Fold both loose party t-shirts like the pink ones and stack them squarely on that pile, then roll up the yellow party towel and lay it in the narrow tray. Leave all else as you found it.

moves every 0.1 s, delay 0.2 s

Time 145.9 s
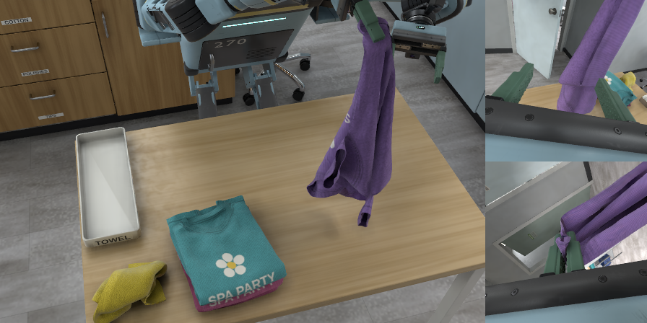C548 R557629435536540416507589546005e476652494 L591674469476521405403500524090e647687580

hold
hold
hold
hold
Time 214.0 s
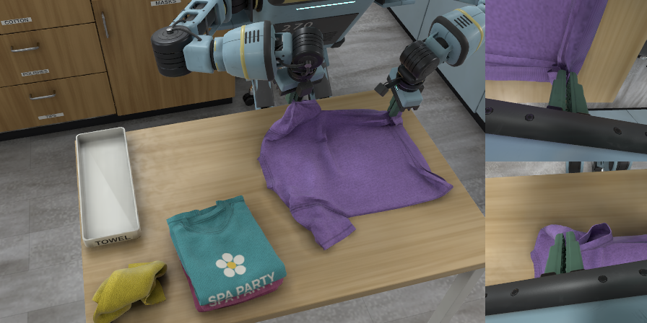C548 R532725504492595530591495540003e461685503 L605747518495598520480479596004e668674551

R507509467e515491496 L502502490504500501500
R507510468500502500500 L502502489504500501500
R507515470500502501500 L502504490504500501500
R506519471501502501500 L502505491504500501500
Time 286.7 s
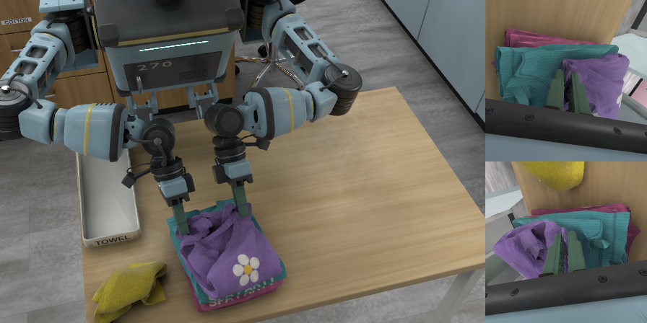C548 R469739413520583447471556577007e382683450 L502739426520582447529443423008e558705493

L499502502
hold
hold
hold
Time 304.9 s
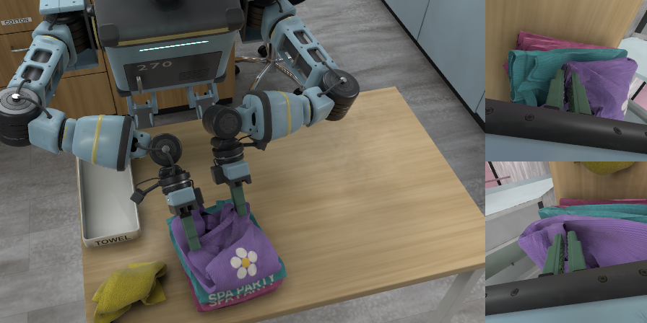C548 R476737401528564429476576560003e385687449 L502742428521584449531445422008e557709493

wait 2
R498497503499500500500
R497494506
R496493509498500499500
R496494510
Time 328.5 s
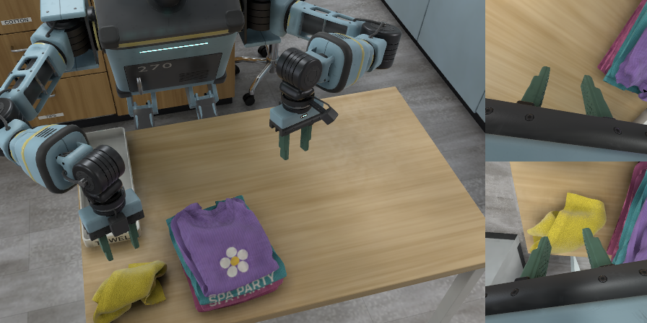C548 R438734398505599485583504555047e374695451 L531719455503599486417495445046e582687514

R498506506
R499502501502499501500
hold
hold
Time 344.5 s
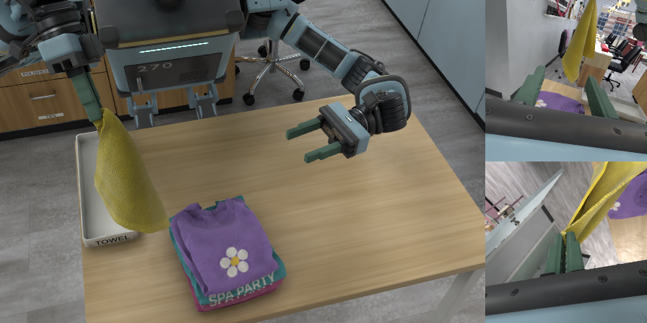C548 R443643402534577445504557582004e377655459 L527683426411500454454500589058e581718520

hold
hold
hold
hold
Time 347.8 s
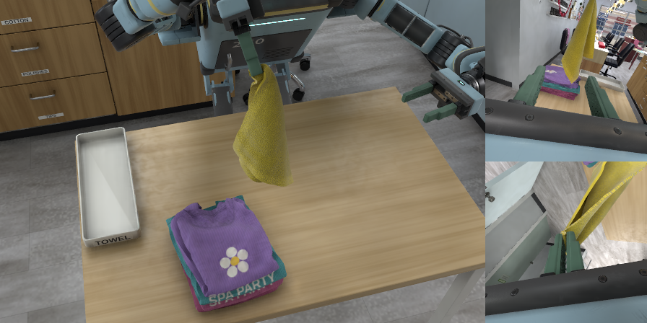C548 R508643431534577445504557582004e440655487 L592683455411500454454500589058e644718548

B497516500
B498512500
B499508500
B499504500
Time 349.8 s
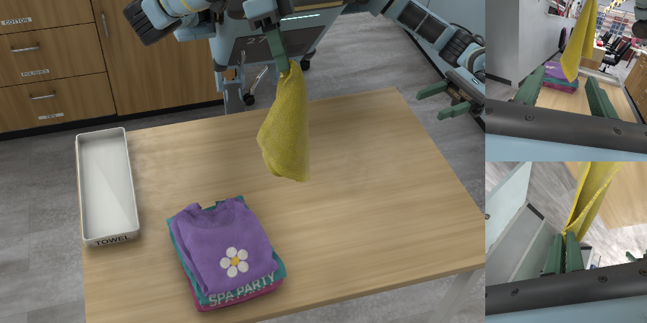C548 R519645436533581452525542587004e454654492 L599686458411500455455500589058e654719552

R508505503511512493500 L495507499500501500500
R509504503510512493500 L495507499500501500500
R510504503510511493500 L495507499500502500500
R509505504511511493500 L496508499
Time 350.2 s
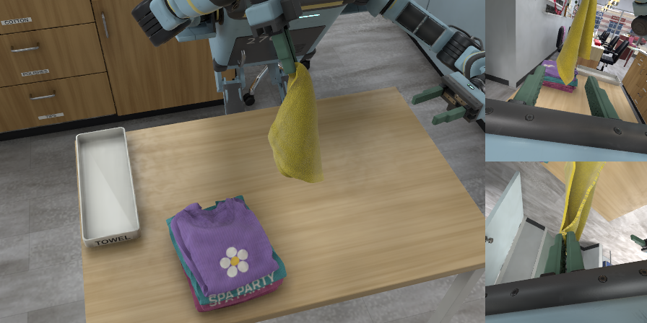C548 R523647437534585460544524587004e458654491 L597689458410500457457500590058e652721551

R509505504511512493500 L496508499500501500500
R510504503510512493500 L495508499500501500500
R510504503510511493500 L495508499500502500500
R510505504511511493500 L495508499
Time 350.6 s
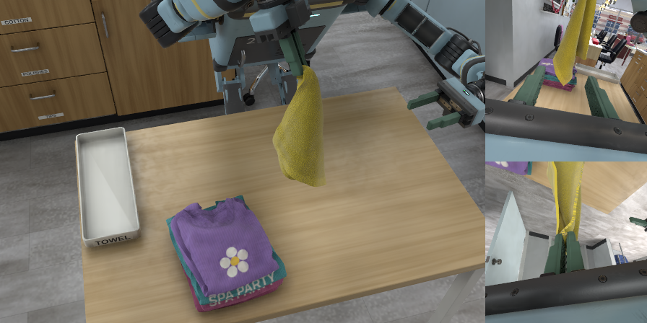C548 R527649439536587467560505580004e462654491 L595692457409500459459500591058e651722550

R510505503511512493500 L495507499500501500500
R510504503510512493500 L495507499500501500500
R510504504510511493500 L495507499500502500500
R509504504511511493500e503501499 L495508499
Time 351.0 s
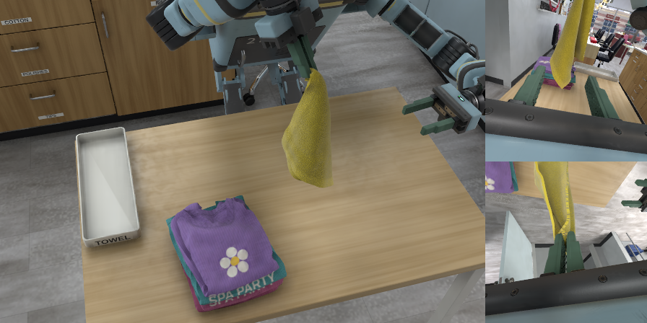C548 R532651441541588475574485566004e466656490 L593696457408500461461500592058e649724549

R509504503511511493500 L496507498500501500500
R509503503510511493500 L496507499500501500500
R509503503510512493500 L496507499500502500500
R508503502511512493500 L496506499
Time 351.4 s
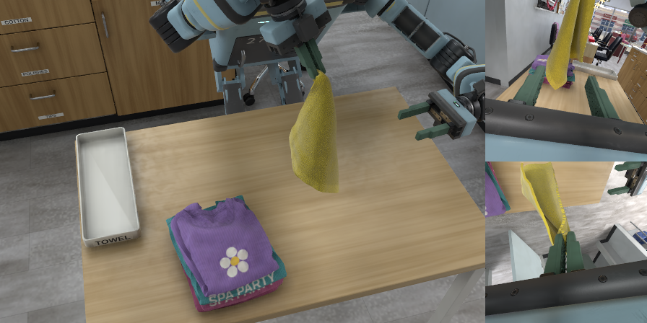C548 R536653442546587481581468549004e468657489 L591699456407500463463500593058e648726548

R508503502511511493500 L496505499500501500500
R507502502510511493500 L497506500500501500500
R506502502510511493500 L497505500500502500500
R503501501506507495500
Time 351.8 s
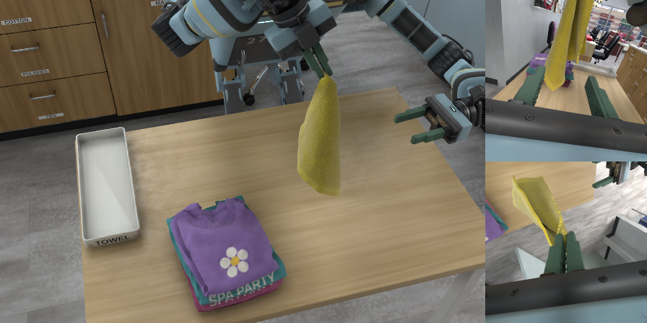C548 R539654443551585486584455531004e468659489 L589701456406500465465500594058e647727548

R501500501502502498500
L500500500
R500500500
hold
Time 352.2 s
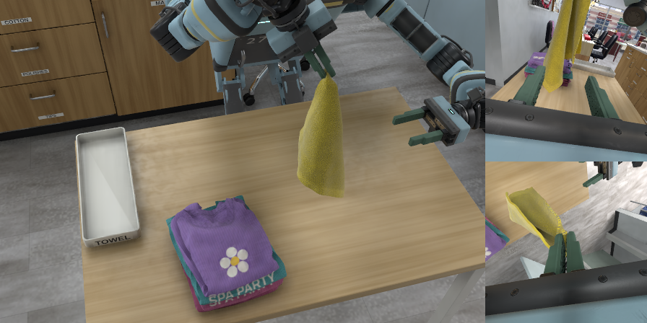C548 R540654443555583488583448521004e468661488 L589702456406500467467500594058e646727547

hold
hold
hold
hold
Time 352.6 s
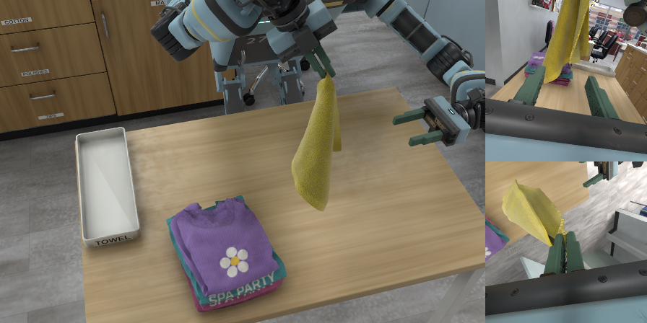C548 R540654443555583488583448521004e468661488 L589702456406500467467500594058e646727547

hold
hold
hold
hold
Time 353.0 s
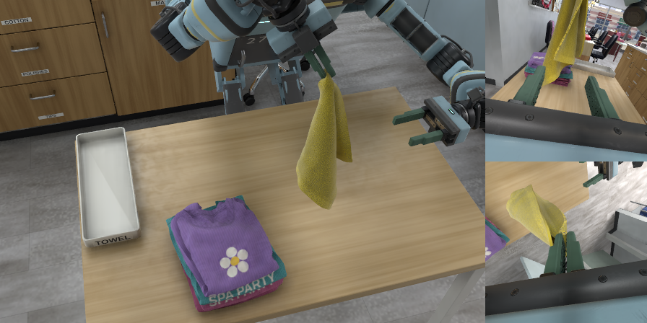C548 R540654443555583488583448521004e468661488 L589702456406500467467500594058e646727547

hold
hold
hold
hold
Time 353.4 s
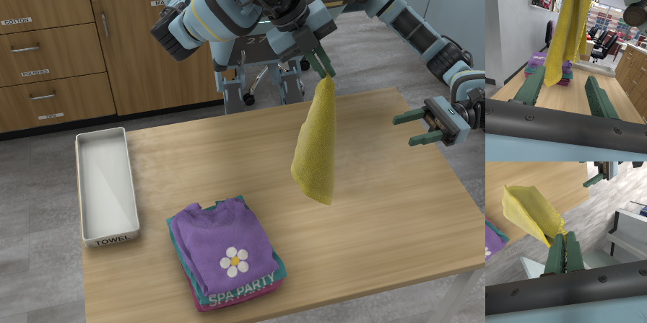C548 R540654443555583488583448521004e468661488 L589702456406500467467500594058e646727547

hold
hold
hold
hold
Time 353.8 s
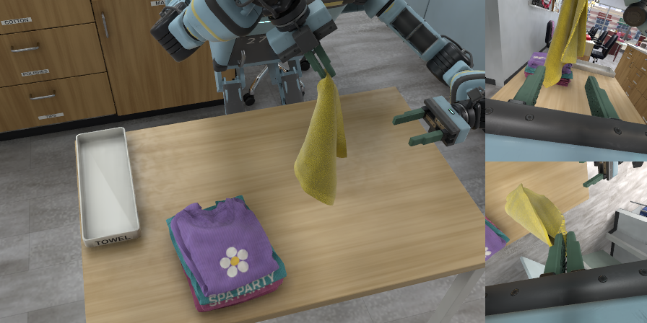C548 R540654443555583488583448521004e468661488 L589702456406500467467500594058e646727547

hold
hold
hold
hold
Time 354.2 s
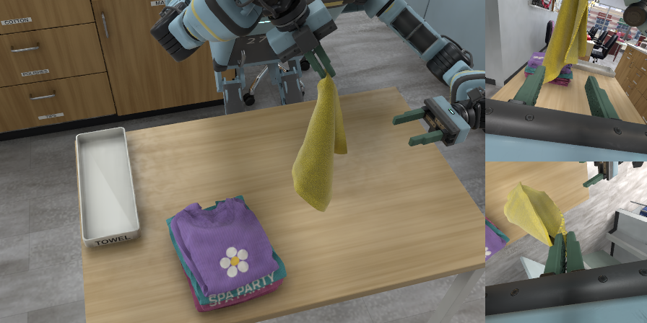C548 R540654443555583488583448521004e468661488 L589702456406500467467500594058e646727547

hold
hold
hold
hold
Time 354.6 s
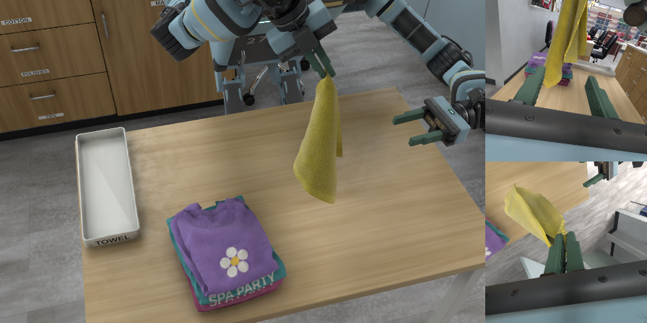C548 R540654443555583488583448521004e468661488 L589702456406500467467500594058e646727547

hold
hold
hold
hold
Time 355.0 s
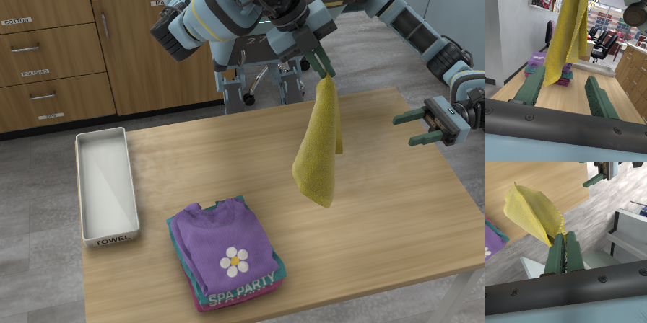C548 R540654443555583488583448521004e468661488 L589702456406500467467500594058e646727547

hold
hold
hold
hold
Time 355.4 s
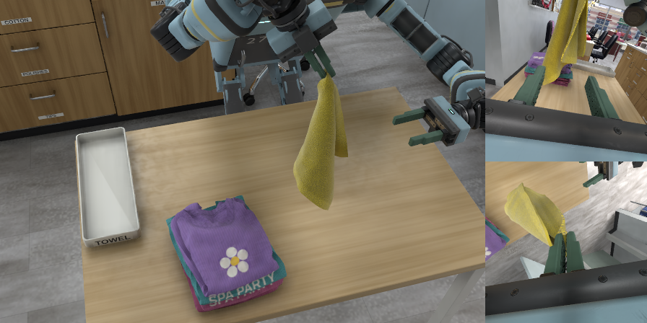C548 R540654443555583488583448521004e468661488 L589702456406500467467500594058e646727547

hold
hold
hold
hold
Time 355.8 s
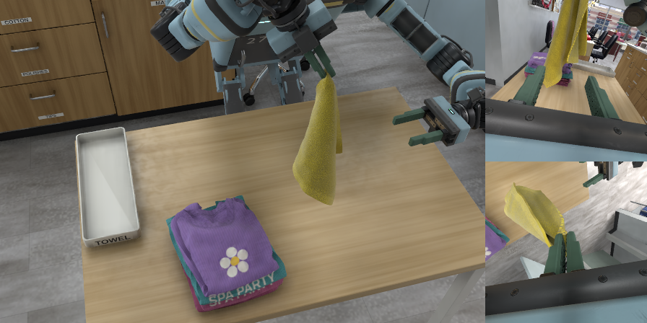C548 R540654443555583488583448521004e468661488 L589702456406500467467500594058e646727547

hold
hold
hold
hold
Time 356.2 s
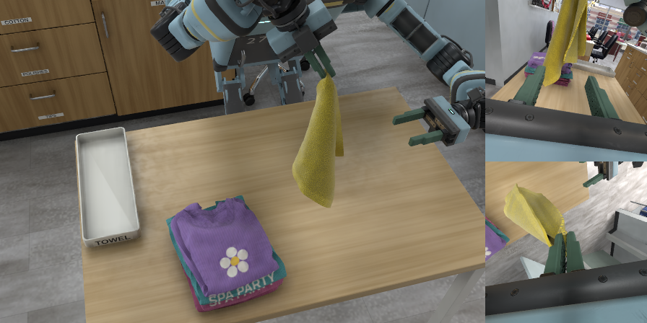C548 R540654443555583488583448521004e468661488 L589702456406500467467500594058e646727547

hold
hold
hold
hold
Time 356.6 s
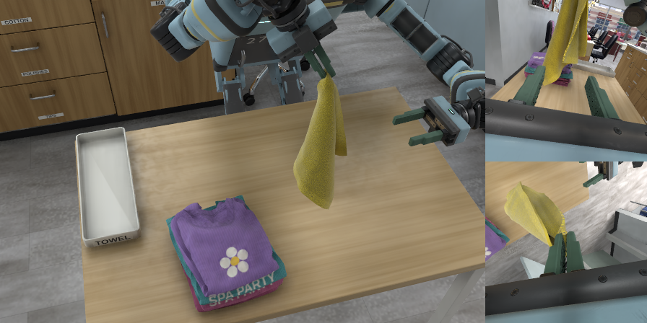C548 R540654443555583488583448521004e468661488 L589702456406500467467500594058e646727547

hold
hold
hold
hold
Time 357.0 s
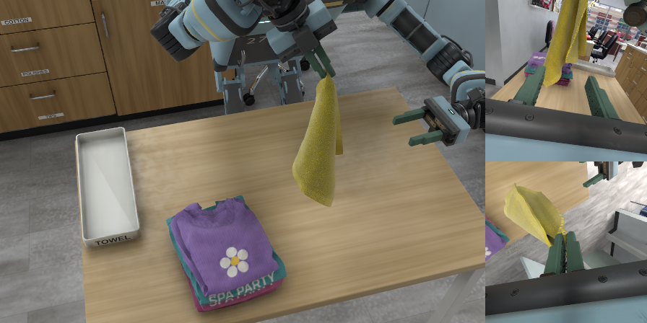C548 R540654443555583488583448521004e468661488 L589702456406500467467500594058e646727547

hold
hold
hold
hold
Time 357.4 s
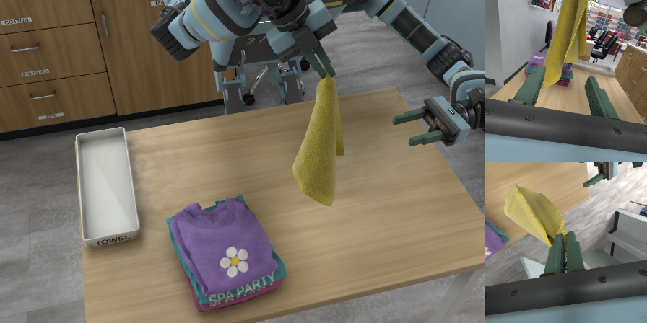C548 R540654443555583488583448521004e468661488 L589702456406500467467500594058e646727547

hold
hold
hold
hold
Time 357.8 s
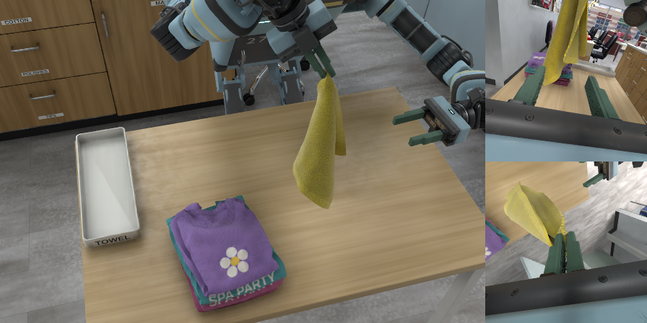C548 R540654443555583488583448521004e468661488 L589702456406500467467500594058e646727547

hold
hold
hold
hold
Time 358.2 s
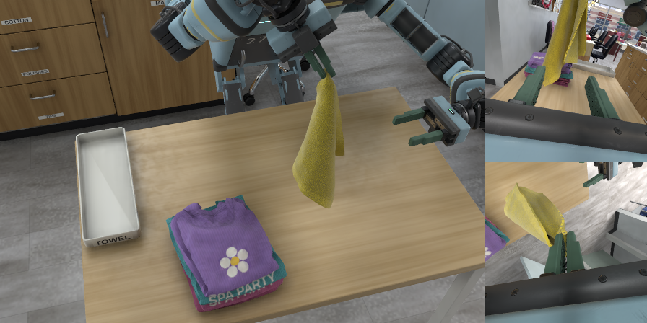C548 R540654443555583488583448521004e468661488 L589702456406500467467500594058e646727547

hold
hold
L499500500500500500496
L493501498500502500500
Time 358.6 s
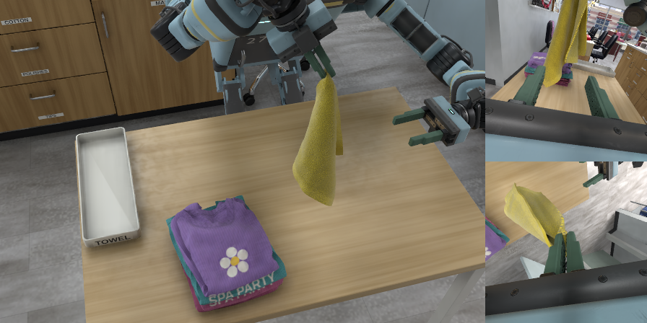C548 R540654443555583488583448521004e468661488 L589702456406500467467500594058e646727547

L486503496500505500496
L481503494500507500500
L479503493500507500497
L477504492500506500500
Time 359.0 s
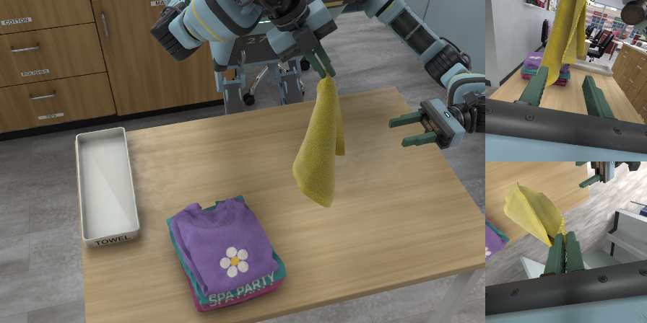C548 R540654443555583488583448521004e468661488 L584703454404500473473500596050e642727543

L475505492500506499496
L475504492500507499500
L476504491500507500496
L476504492500506500500
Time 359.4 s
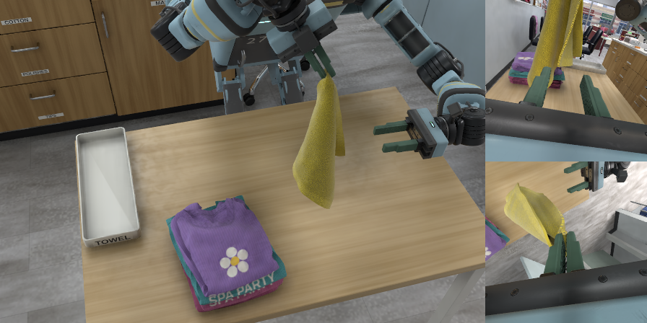C548 R540654443555583488583448521004e468661488 L574705451402500481481500598043e636726537

L478504493500506500497
L481503494500506500500
L484503495500506500500
L490501497500504500500
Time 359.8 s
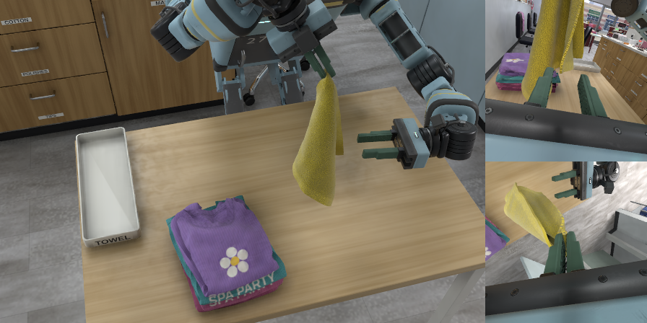C548 R540654443555583488583448521004e468661488 L564707448400500492492500600036e625722527

hold
hold
hold
hold
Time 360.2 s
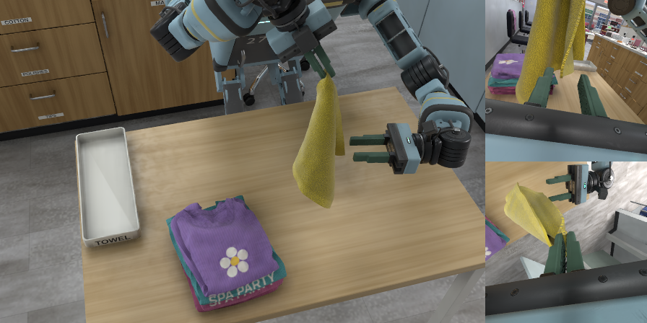C548 R540654443555583488583448521004e468661488 L561707447400500496496500600036e622721525

L497500499
L494500498
L491499497
L489499498
L486500499
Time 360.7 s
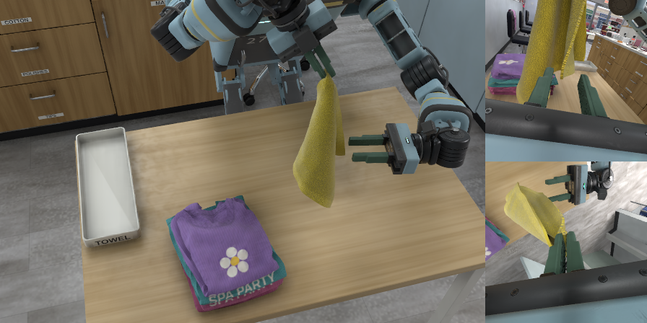C548 R540654443555583488583448521004e468661488 L560707446400500496496500600036e621721524

L485500500500500500497
L486500500
L488500500
L493500500
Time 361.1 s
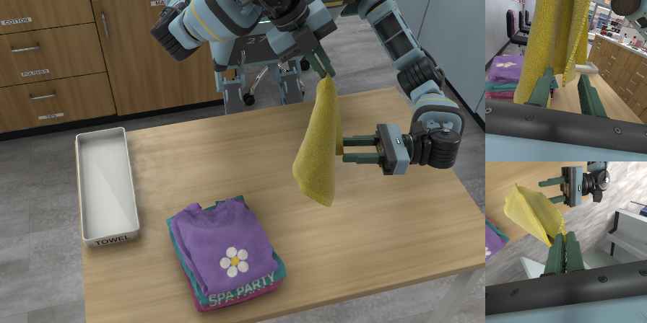C548 R540654443555583488583448521004e468661488 L554707446400500496496500600033e619721523

hold
L500500500
L500500500500500500494
hold
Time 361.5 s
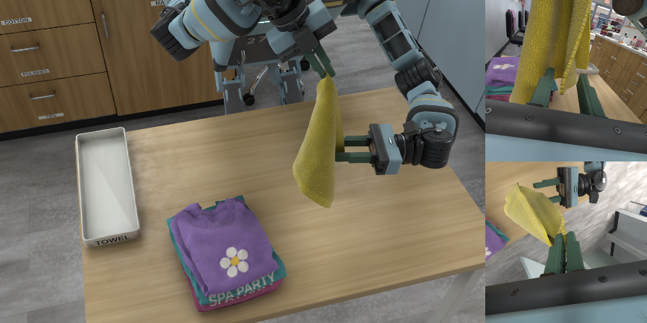C548 R540654443555583488583448521004e468661488 L551707446400500496496500600033e617721523

hold
hold
L500500500500500500493
hold
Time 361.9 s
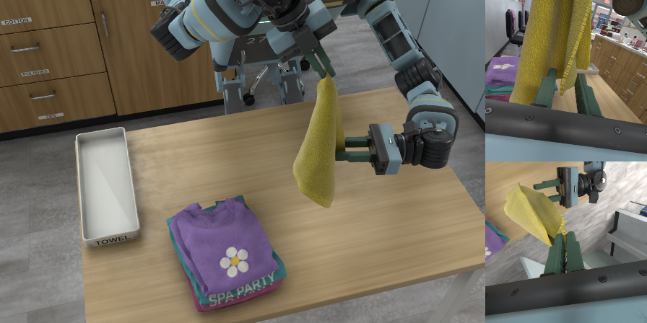C548 R540654443555583488583448521004e468661488 L551707446400500496496500600027e617721523

hold
hold
L500500500500500500493
hold
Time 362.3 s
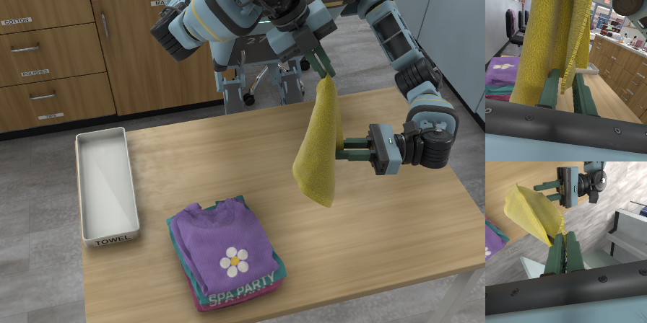C548 R540654443555583488583448521004e468661488 L551707446400500496496500600020e617721523

hold
hold
L500500500500500500495
hold
hold
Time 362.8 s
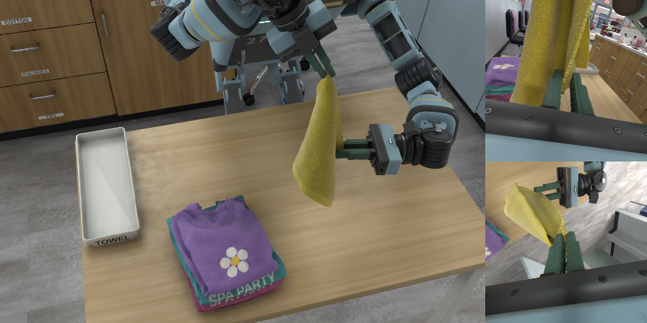C548 R540654443555583488583448521004e468661488 L551707446400500496496500600013e617721523

hold
L500500500500500500495
hold
hold
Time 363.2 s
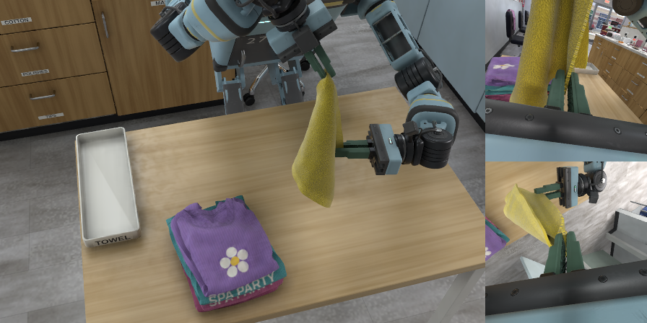C548 R540654443555583488583448521004e468661488 L551707446400500496496500600007e617721523

hold
hold
hold
hold
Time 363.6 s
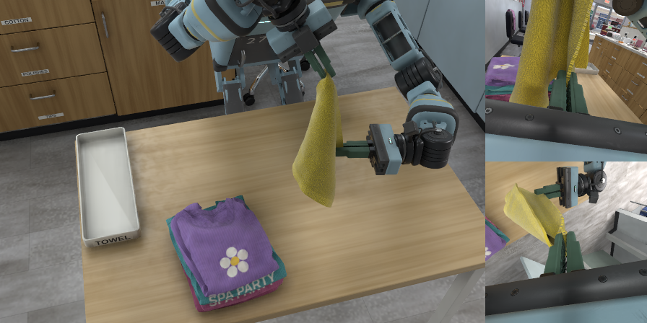C548 R540654443555583488583448521004e468661488 L551707446400500496496500600003e617721523

hold
R500500500501500500500 L506499502500498496500
R500501501501500499500 L511498503500497492500
R500501501502499499500 L515497504499497490500
R499502501502499499500 L516498505499497489500
R499504501502499498500 L517498506499496487500
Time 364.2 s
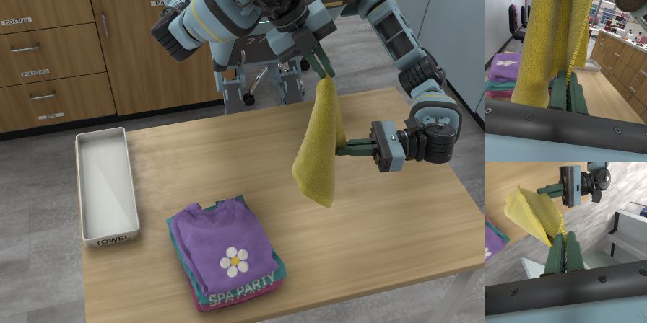C548 R540654444555583489583448521004e468661488 L553706446400506493493501600003e621720524

R500505501502499498500 L518497506499496486500
R499505501503499498500 L520497506499495485500
R499506501503498498500 L521496506499495484500
R499508501503498498500 L521496506499495484500
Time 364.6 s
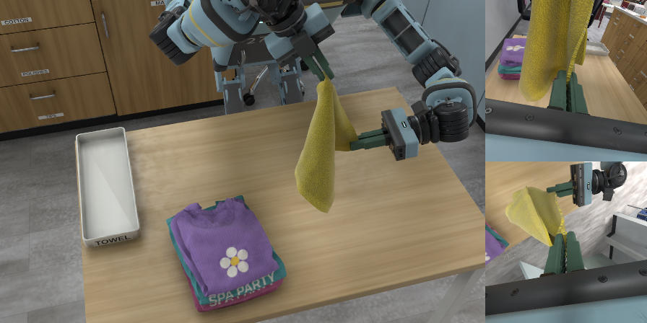C548 R540656444557582492581446521004e467663487 L561705449404524488489504599003e630715527

R499509501503498497500 L521495506498495483500
R499510502503499497500 L521494506498494482500
R499511502503499498500 L521494506499494482500
R499511501503498498500 L520494506499494482500
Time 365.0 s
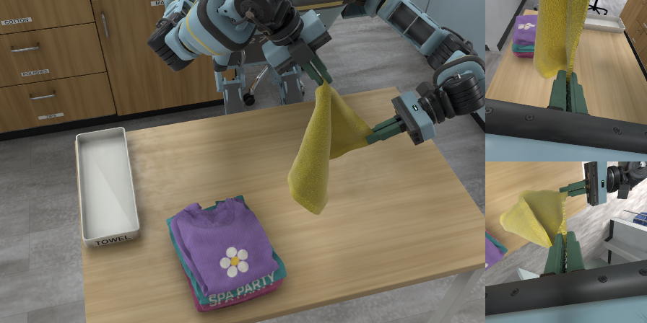C548 R539660444560580498579442520004e464668485 L571703452415549479482510598003e640704532

R499513501503498498500 L520493506498494481500
R499514501503498497500e492511497 L519492506498495481500e508472506
R499514502503498497500 L517492505499495481500
R499515502503498498500 L515491505499494482500
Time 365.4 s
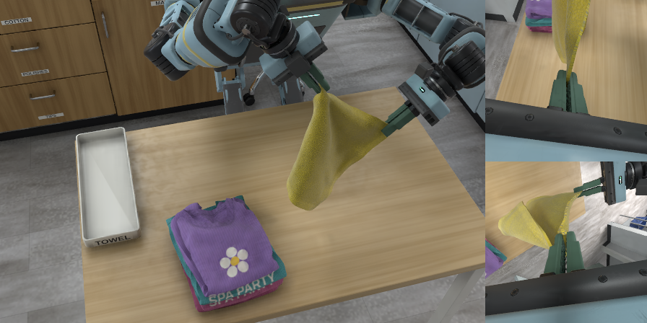C548 R539664445562579502577439520004e463672484 L579700454432567472477517596003e644697534

R499515501503498498500 L514492505499494482500
R499515501503498497500 L514492504498494482500
R499516501503498497500 L512491503498494482500
R499516501503498498500 L509491503499495483500
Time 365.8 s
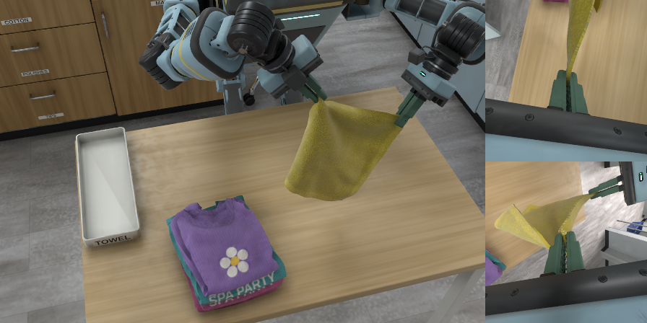C548 R539672446565576508574435519004e459679483 L587696457458584465475526593003e645683535

R499515501503499498500 L508492503499495484500
R499515501502499498500 L507493503499495485500
R499515501502499498500 L505492503499496485500
R500513501502499498500 L504493502499496486500
